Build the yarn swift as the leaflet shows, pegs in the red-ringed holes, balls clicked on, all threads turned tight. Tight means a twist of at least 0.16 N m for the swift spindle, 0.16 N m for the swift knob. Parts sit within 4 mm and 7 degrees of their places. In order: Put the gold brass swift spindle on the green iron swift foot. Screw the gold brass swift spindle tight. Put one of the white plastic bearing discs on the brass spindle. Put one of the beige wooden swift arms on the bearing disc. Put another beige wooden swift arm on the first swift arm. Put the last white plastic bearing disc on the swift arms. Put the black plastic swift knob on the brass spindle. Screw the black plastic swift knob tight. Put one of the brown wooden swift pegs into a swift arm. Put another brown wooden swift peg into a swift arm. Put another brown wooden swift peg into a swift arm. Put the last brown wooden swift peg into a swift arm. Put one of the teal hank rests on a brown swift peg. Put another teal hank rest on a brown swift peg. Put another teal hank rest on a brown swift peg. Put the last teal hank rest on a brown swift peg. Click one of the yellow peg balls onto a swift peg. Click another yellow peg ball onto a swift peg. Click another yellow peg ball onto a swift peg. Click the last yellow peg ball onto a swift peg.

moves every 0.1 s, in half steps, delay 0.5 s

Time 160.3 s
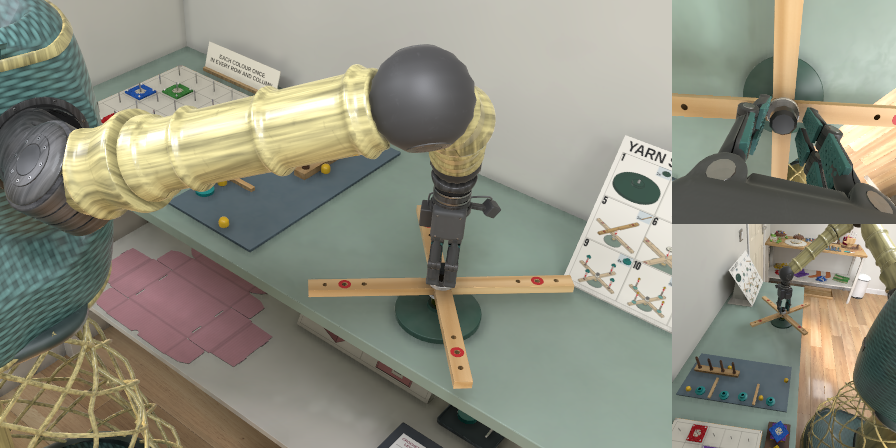C537 R553748554500600500482500402039e525615465

R498498500498590500500e495476521
R498498500498604500500
R498498500498608500500e491466533
R498498500498608500500
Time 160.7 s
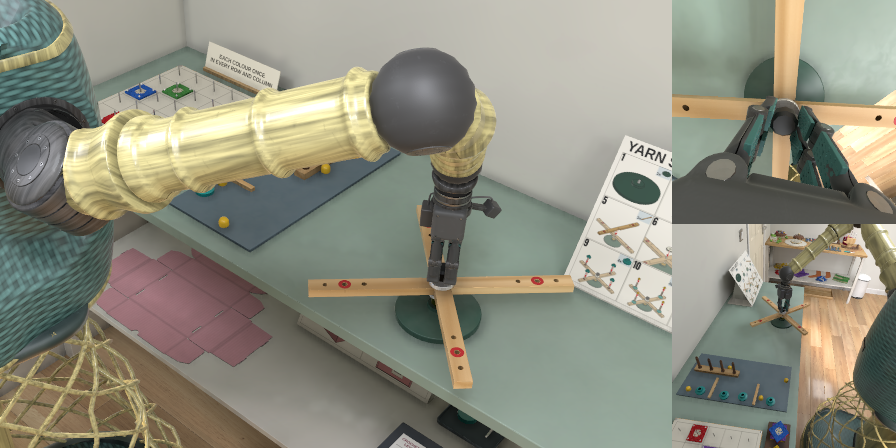C537 R553748554500600500478500402030e525615464

R498498500498608500500e490462541
R496498499498608500500
R496498497500610502500
R496498497498614502500e484458558
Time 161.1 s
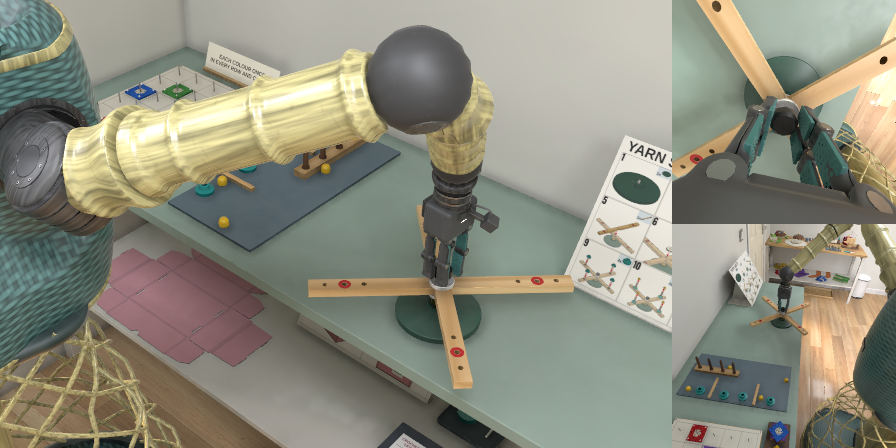C537 R554748554500600500418500442030e524610470

R496498499498616502500
R496498499498618502500e479456574
R496498499498618502500
R496498499498618502500e476462579
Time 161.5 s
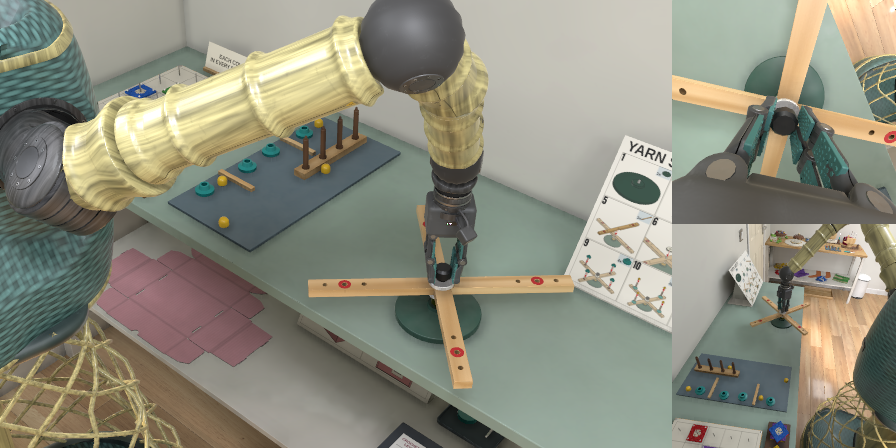C537 R554748554500600501401500511030e522603477

R496498499498620500500
R496498499498602500500e476474569
R496498499498570500500
R496498499500546500500
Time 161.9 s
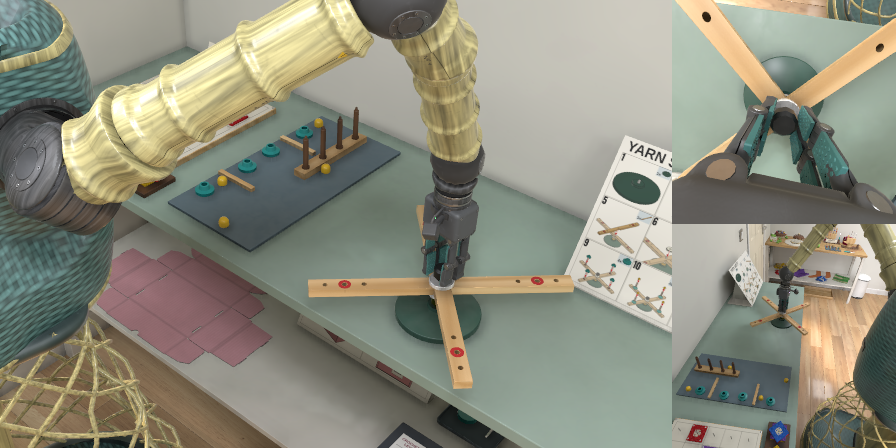C537 R554748554500600501444500583030e518594491

R496498499500540502500
R496498499498538502500
R496498499498538500500
R496498499500556500500
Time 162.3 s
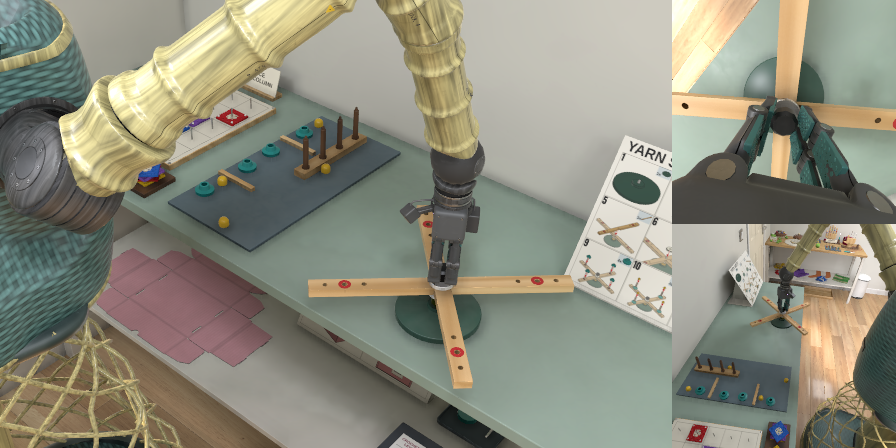C537 R554748554500600500521499598030e513587507

R496498499500588502500
R498498502498610502500e476490569
R498498502498618500500
R498498502498618500500
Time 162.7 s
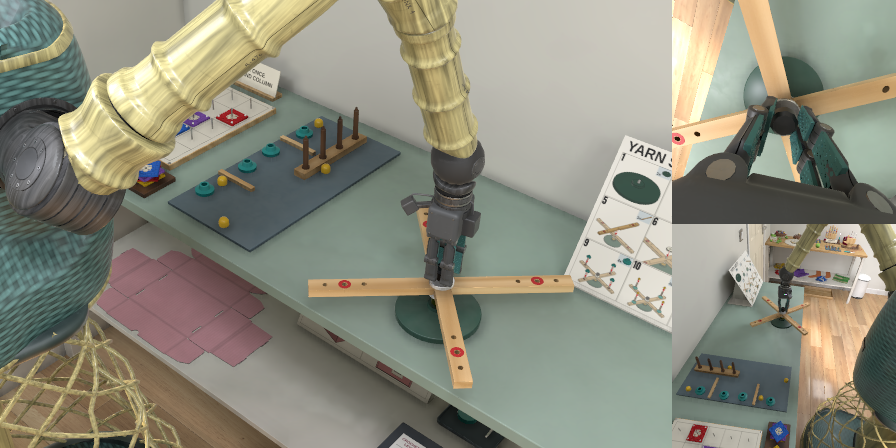C537 R554748554500600501553499585030e511584516

R498498500498618502500e474498569
R498498500498590500500
R498498500498544500500
hold
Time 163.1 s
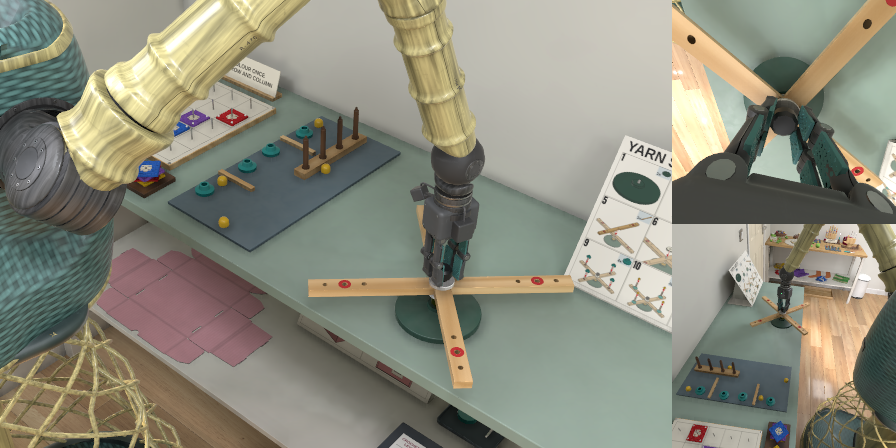C537 R554748555500600501597499525030e506582529

hold
hold
hold
hold
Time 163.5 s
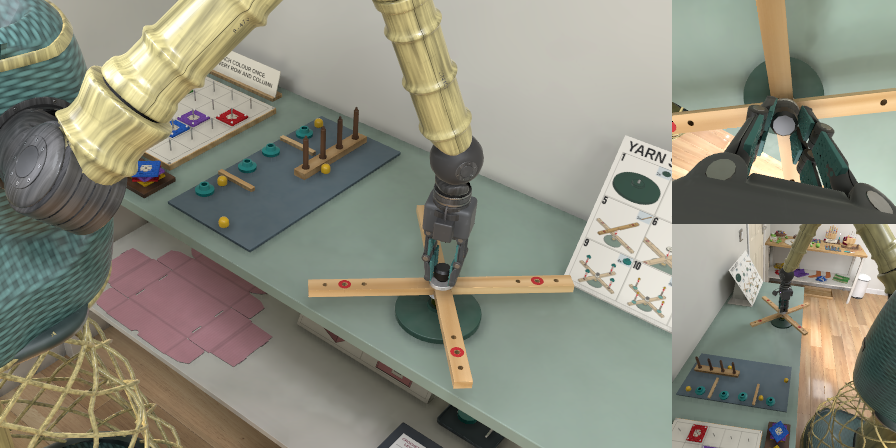C537 R553748555501600500593500462030e502582539

R498496500
hold
hold
R498496500500500500515
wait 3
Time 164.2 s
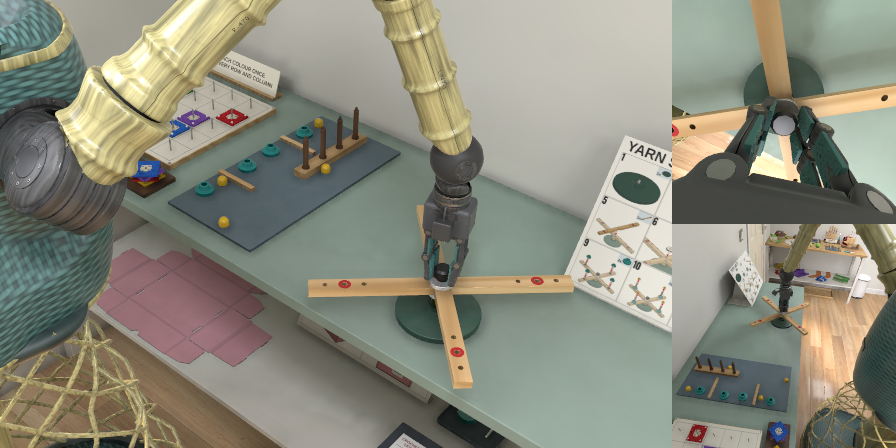C537 R553748555501600500593500462030e502582540

R500500500500474502500
R500502500500426502500
R500500500500392500500e525502437
R500500500500384500500
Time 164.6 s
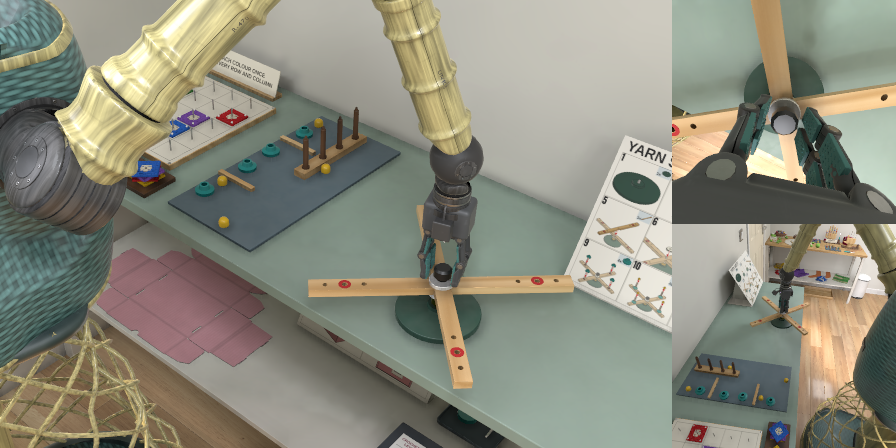C537 R553747554501600500593500462045e502582539

R498500500500382500500
R498500500500384500500e527510427
R498500500502384500500
R500500500502382500500
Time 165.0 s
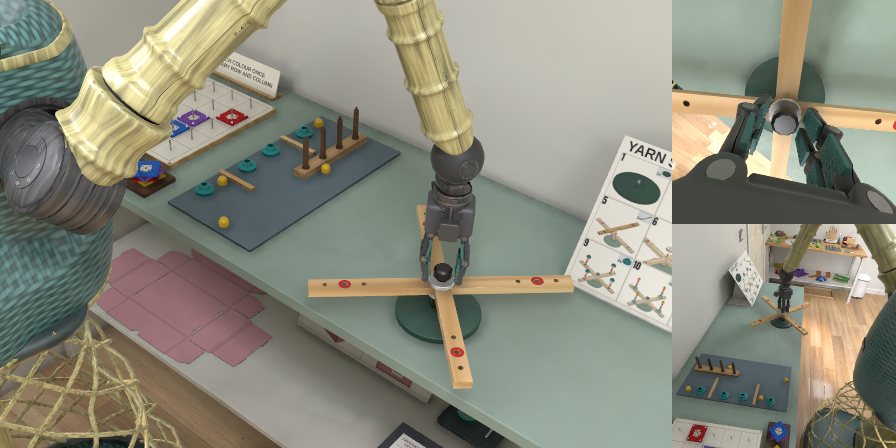C537 R553748555500600500600500498045e503582536

R500500500500382500500
R500498502500382500500e528528417
R498498502500382500500
R498500498500382500500e529540413
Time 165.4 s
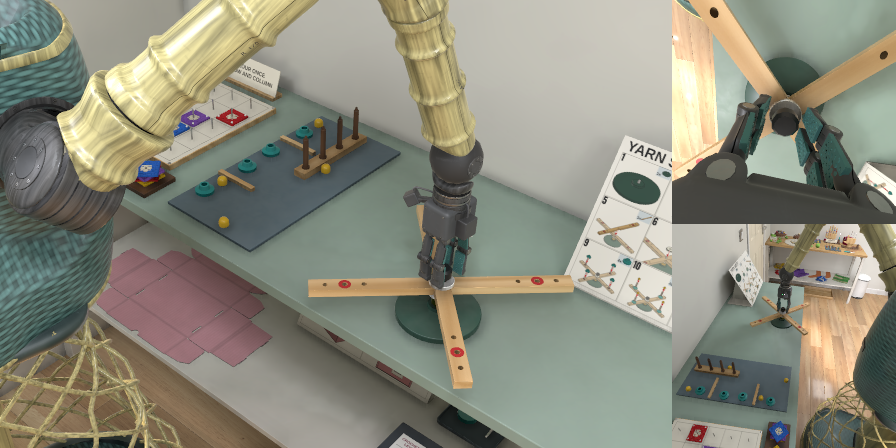C537 R553748554500600500556500583045e510584516

R498500498500384500500
R500500500500382500500
R500500502500384500500e520548430
R498500502500386500500
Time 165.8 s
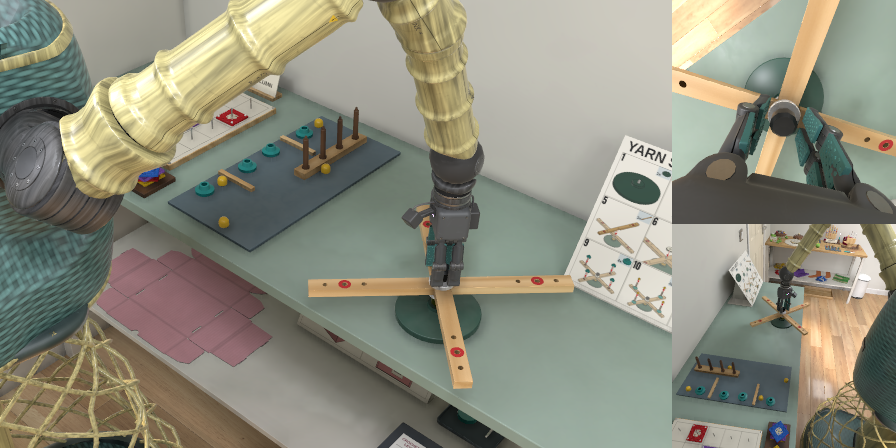C537 R553748554500600500469500595045e516590499

R498500500500388500500
R500500500500392500500e513542449
R500500502500392500500
R498500500500392500500
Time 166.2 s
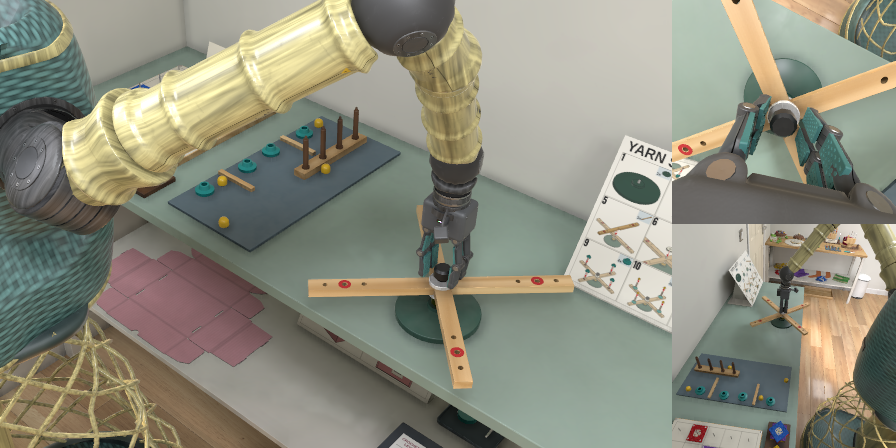C537 R553748554500600500407500536045e521599482

R498498502500394500500e509534465
R498498502500396502500
R500500500500398500500
R500502500502428500500e503522480
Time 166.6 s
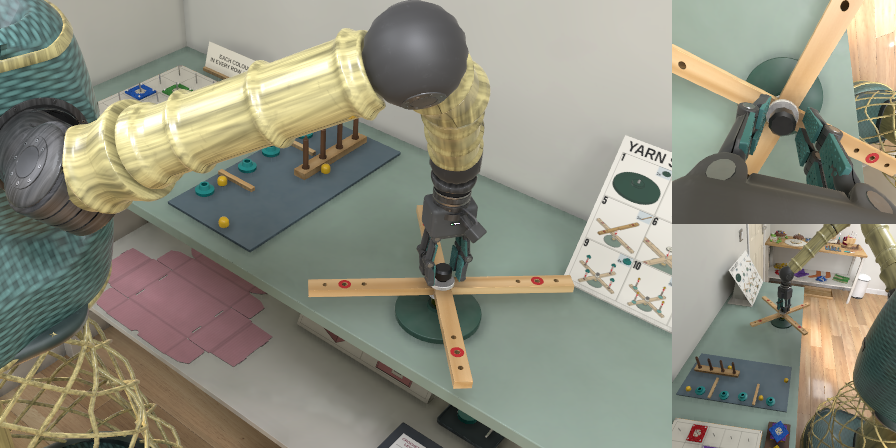C537 R553748554500600500411500455045e524608471

hold
R498498502500494500500
hold
R498498502500502500460
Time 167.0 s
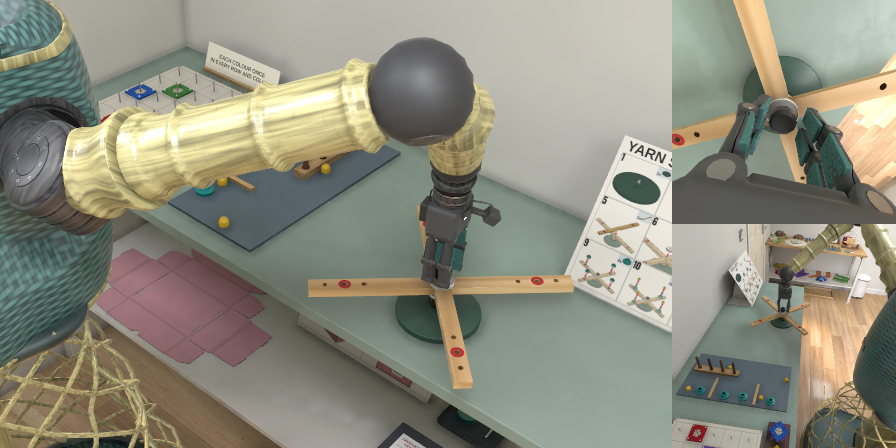C537 R553748554500600500469500405045e525615465

R500498500500502500460
R500500500500500500460
R498500498500500500490
R498500498500502500490
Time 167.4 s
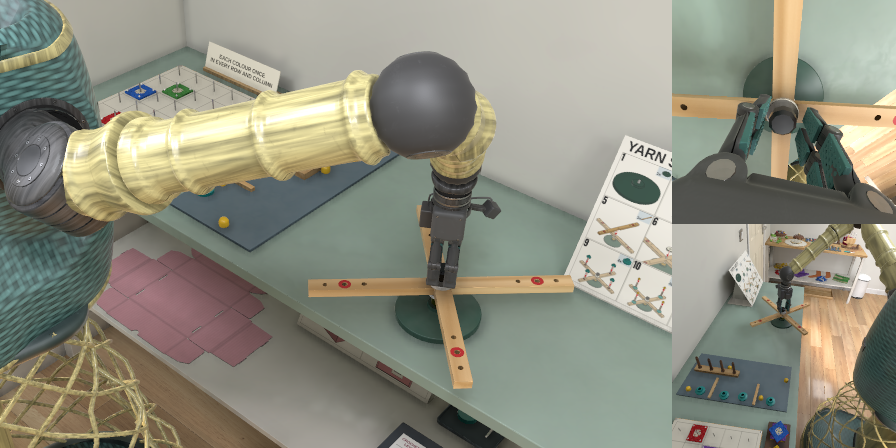C537 R553748554500600500483500402045e525616464

R498500498500532500490
R498500498500572500500e498484516
R498500498498598500500
R498500498498606500500e494472527
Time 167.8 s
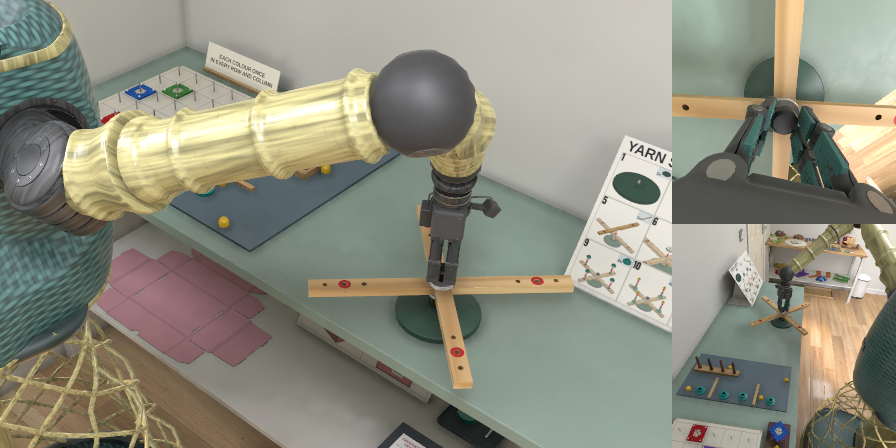C537 R553748554500600500482500402031e525616464

R498500498498608500500
R498500498498608502500e491464535
R498500498498612502500
R497500495498612500500e488460545
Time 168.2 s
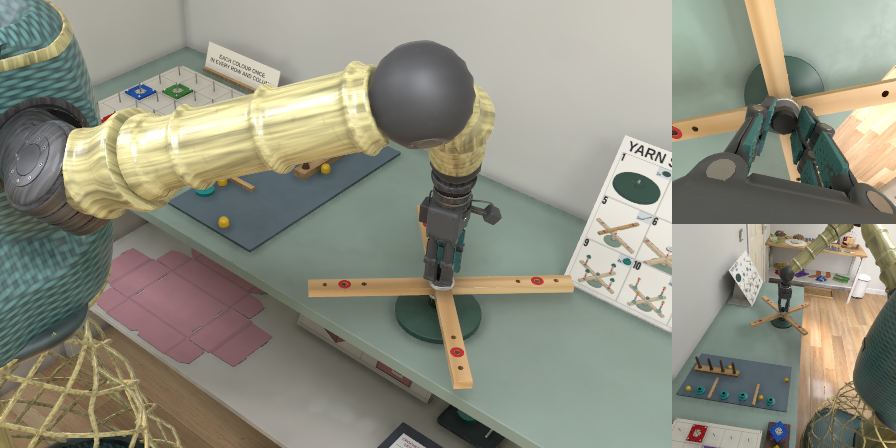C537 R553748554500600501450501414031e525614465

R497500495498614502500
R497500495498618502500
R496500497498618502500e482456568
R494500497498620502500
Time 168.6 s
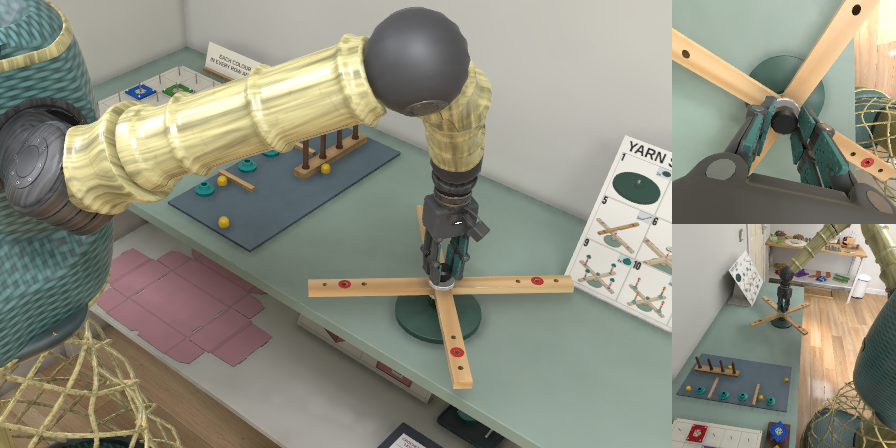C537 R554748555500600501401500487031e523605475

R494500497498620502500e477460576
R494500497498620502500
R494500497500620502500
R494500497500620502500
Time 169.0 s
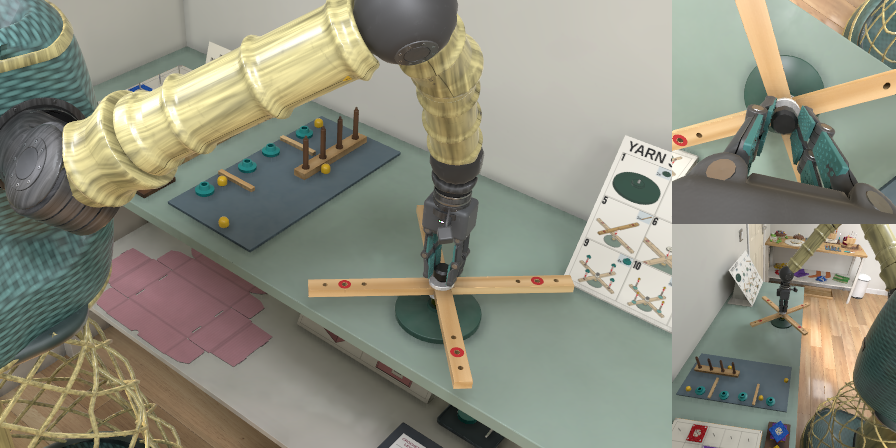C537 R554748555501600501426500567031e519596487

R494500499500622502500e475478577
R494500499500622502500
R494500499500620500500e475486573
R494500501498620500500
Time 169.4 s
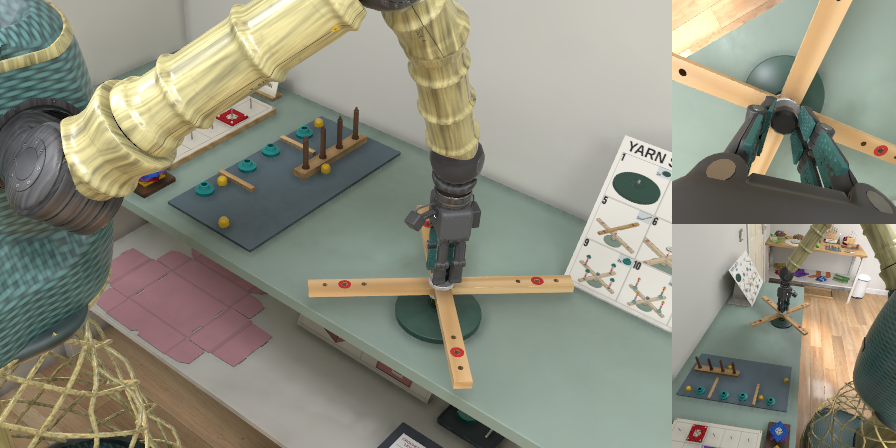C537 R554748554501600500505500600031e514588505

R496500501498620500500
R496500501500606500500
R498500502500590500500e481500550
R498500502498568500500
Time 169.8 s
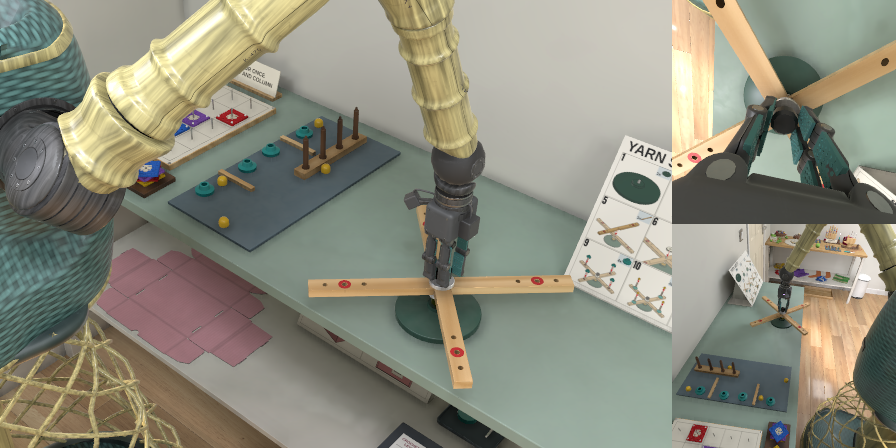C537 R554748554500600501581499558031e509583521

R498500502498548500500
R498500502500526500500
R500500500500494500500
hold
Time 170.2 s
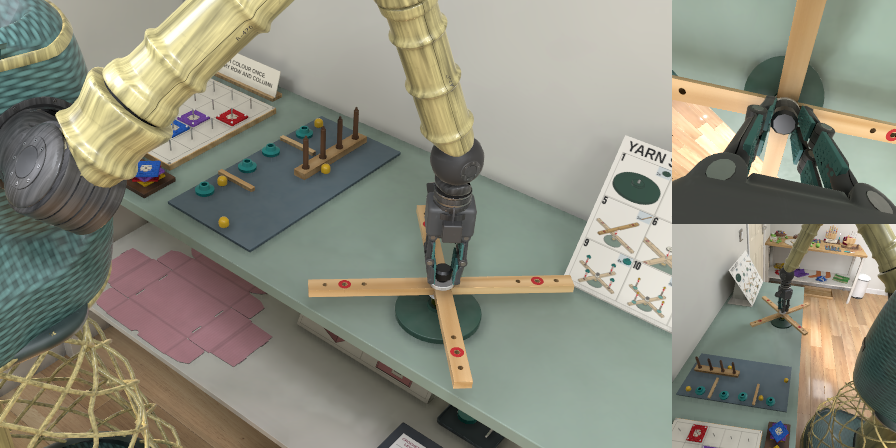C537 R553748554500600501600500491031e505582532

hold
hold
hold
R500500500500506500500
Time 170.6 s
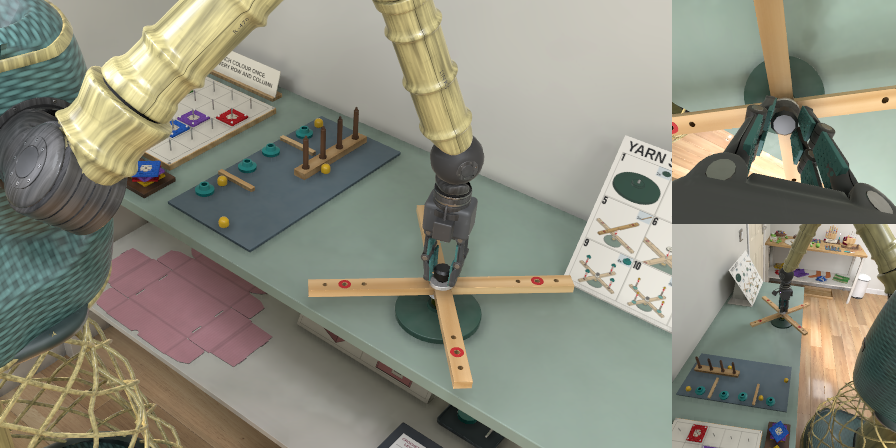C537 R553748555500600500594500465031e502582538

R500500500500512500500
R500500500500510500500
hold
hold
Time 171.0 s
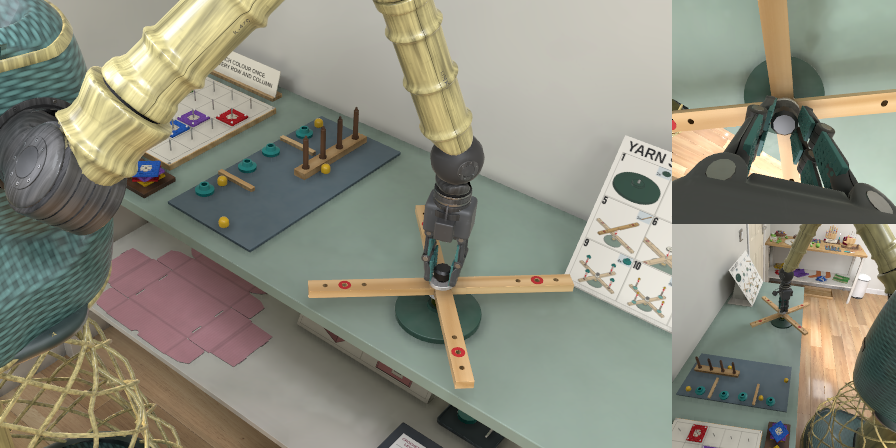C537 R553748554500600500595500469031e503582538

R500500500500500500500
hold
hold
hold
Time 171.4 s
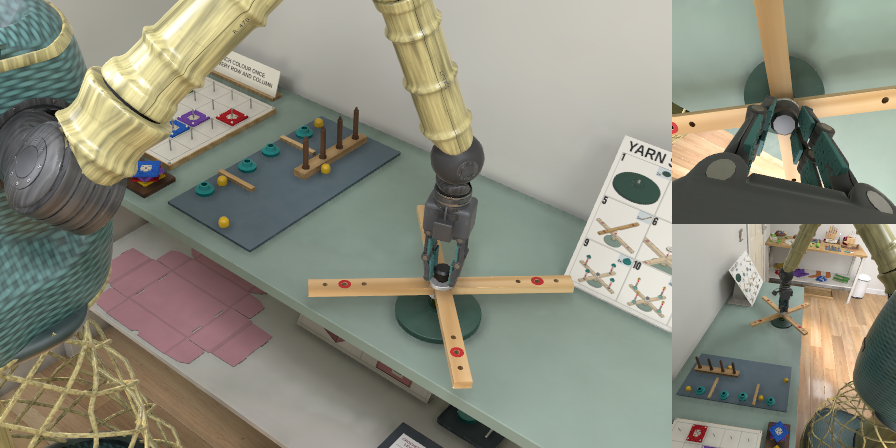C537 R553748554500600500593500464031e502582539

hold
R500500500500528500500
R500500500500550500500
R500500500498538500500
R498500500498516500500
hold
R500500500500500500500
hold
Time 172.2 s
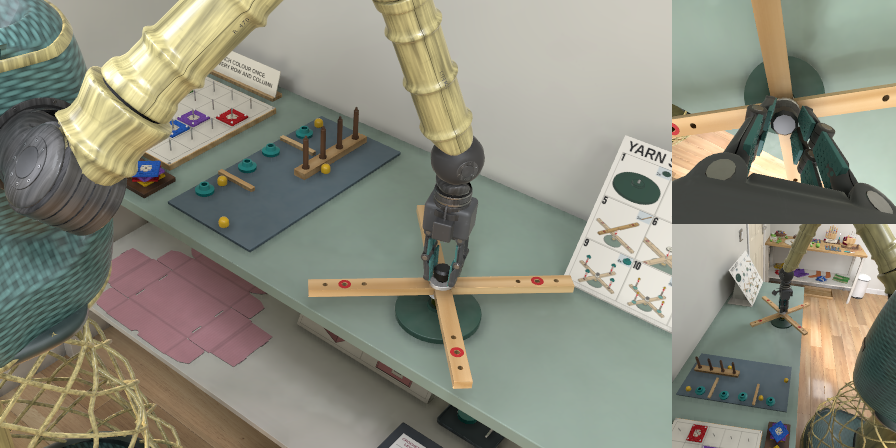C537 R553748555500600500591500458031e502582539

hold
hold
hold
R500500500500502500500
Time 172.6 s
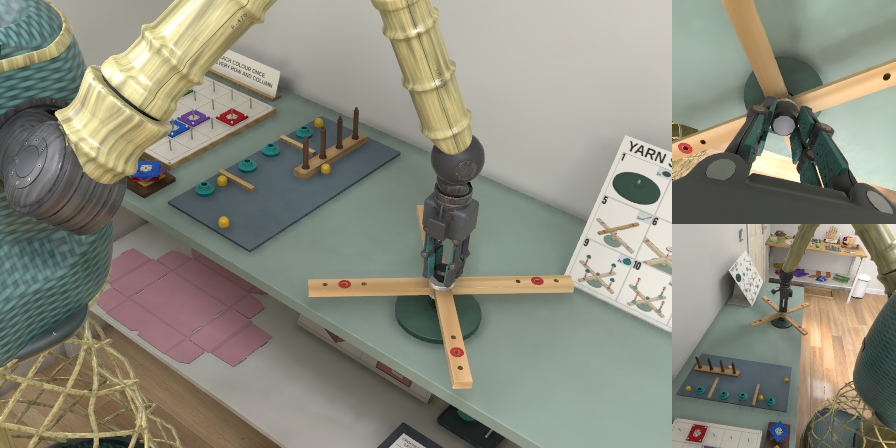C537 R553748555500600500583500444029e501583543

hold
R500500500500502500500
hold
hold
R500500500500502500517
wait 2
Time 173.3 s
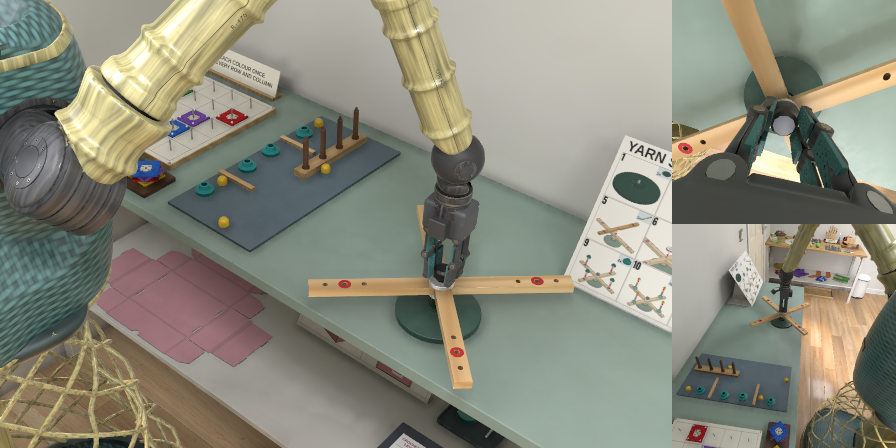C537 R554748555500600500583500444029e501583543

hold
hold
hold
hold
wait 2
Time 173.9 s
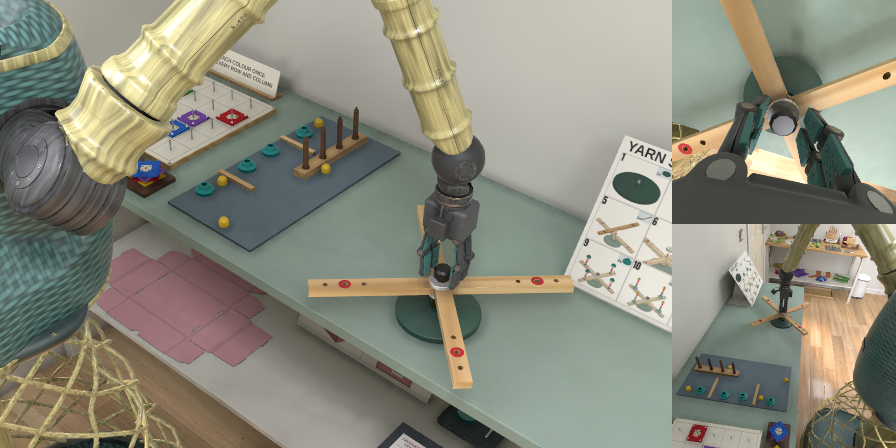C537 R554748555500600500582500443046e501583543

hold
R497482504500496500500
R495460507500492500500
R487436520500484500500
R476424537500476500500
R465432558500472500500
R459450573500468500500e449468517
R451472586500466500500e460482527
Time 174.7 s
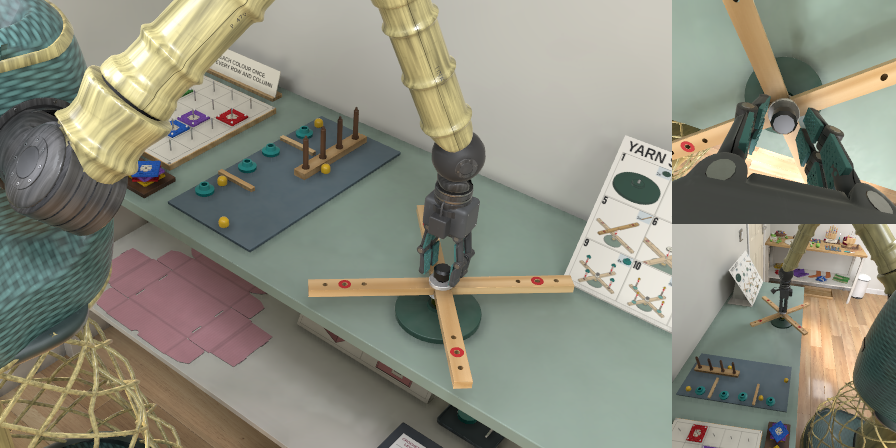C537 R553744555500600500584500445047e498580543

R448488592500468500500e467492536
R444500595500468502500e472500542
R444506597500466502500e476506543
R444510595500466500500e478510543
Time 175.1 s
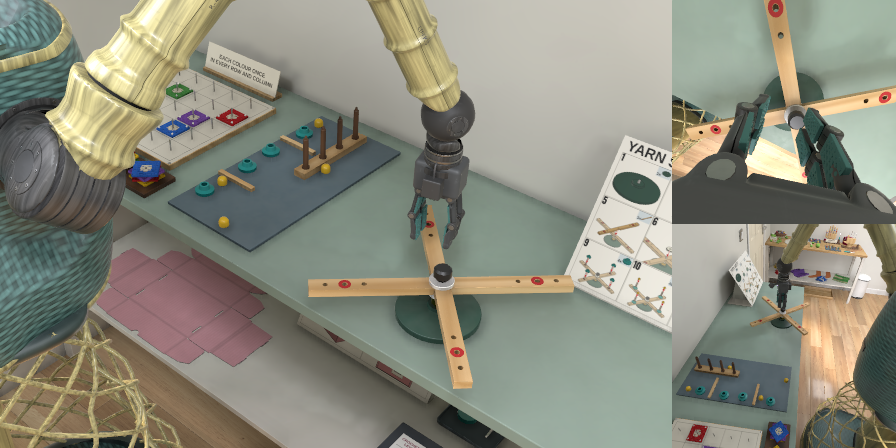C537 R548731565500600500592500461047e489572544

R446510593502468500500
R446510593502468500500
R446510595502466500500
R446510595502466500500
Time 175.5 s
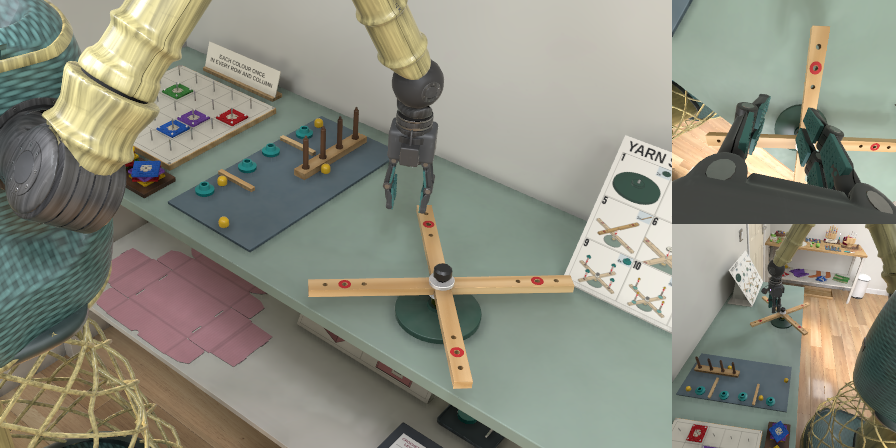C537 R536729585500600499599500485047e481570552

R446508595502468502500e484518540
R444510593500468502500e486520540
R446510593500466500500
R444510595502466500500
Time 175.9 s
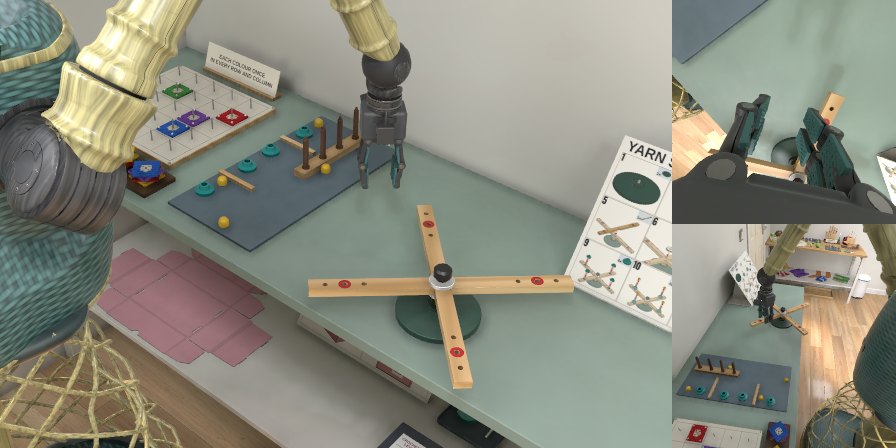C537 R523731609501600499599500514047e473573565

R444510595502468500500
R444512593502468500500e486528540
R446512595502466500500
R448514592502468500500e501536535
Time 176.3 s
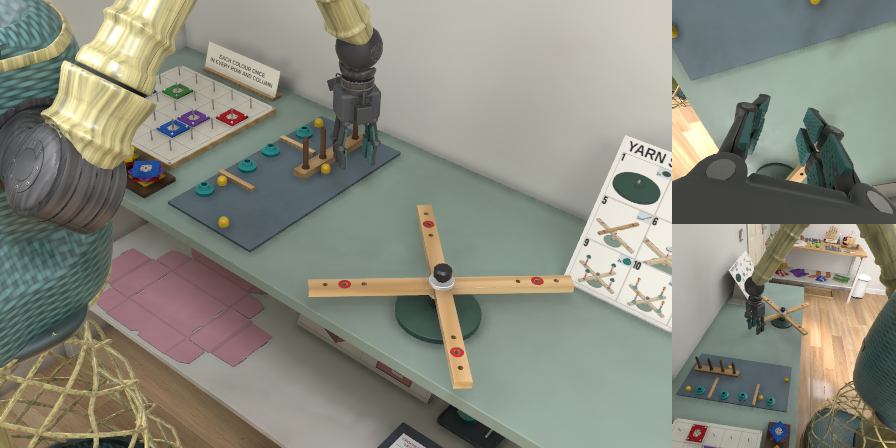C537 R512733629500600499592500538047e469578575

R452516584500470500500e516538527
R460520569502476502500e528540518
R470524552502482502500e524538518
R481522534502488500500e514528516
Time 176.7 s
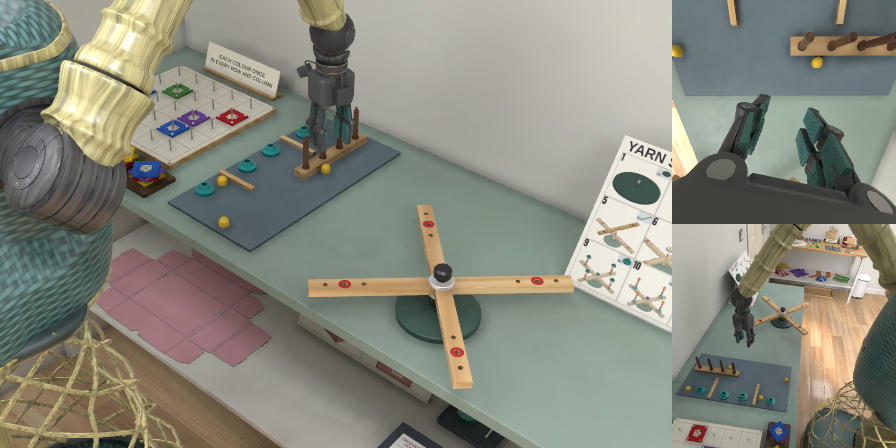C537 R500736651500600500580500560047e465584585

R487516520502492500500e504516513
R493508507e501508506
Re500502500
hold
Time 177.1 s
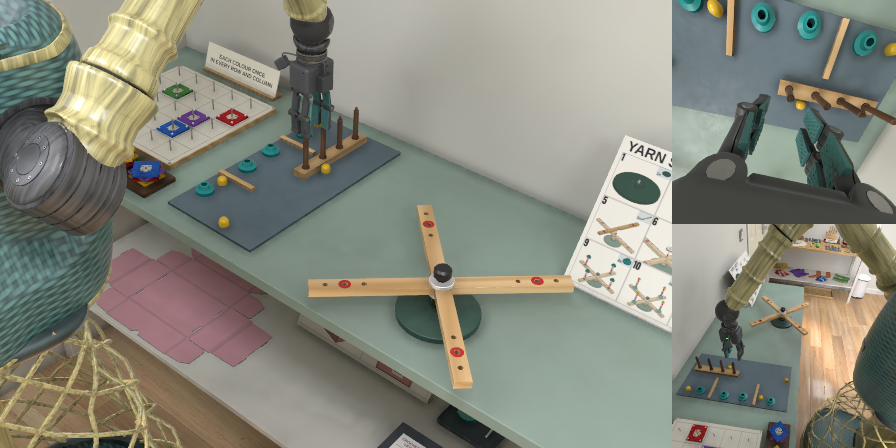C537 R491740665500600499568501573047e467590589

hold
R500500500
hold
hold
